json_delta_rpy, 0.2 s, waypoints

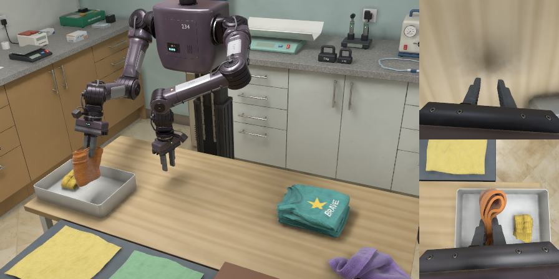R 665 -88 186, 40 0 -92, 11 -99 4, 11. L 452 101 60, 0 0 -100, 99 -17 0, 32. Base. Camera 1689 1007 985, -76 -44 -47, -47 88 -5

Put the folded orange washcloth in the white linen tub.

{"right": {"position": {"x": -0.6, "y": -0.3, "z": 1.1}, "rotation": {"roll": -6.7, "pitch": 0.5, "yaw": 14.8}, "grip": 0.08}, "left": {"position": {"x": 0.4, "y": 0.0, "z": 0.0}, "rotation": {"roll": 0.0, "pitch": 0.0, "yaw": -0.2}}, "base": {"forward": -0.3, "left": 0.0, "turn_left": 0.0}}
